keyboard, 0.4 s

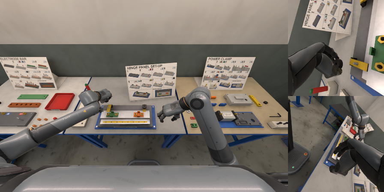R 135 515 232, 1 100 -1, -100 1 1, 44, tips 17 17 123, 26 77 125, 6 77 125, -13 40 66. L -291 596 432, -34 91 25, -60 0 -80, 28, tips 17 -22 123, 25 -68 125, 6 -65 124, -14 -43 57. Base. Head 0 52. Camera 717, 0 79 61, 100 0 0

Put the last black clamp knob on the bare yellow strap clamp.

L> d2 r1 s24 q6 x15
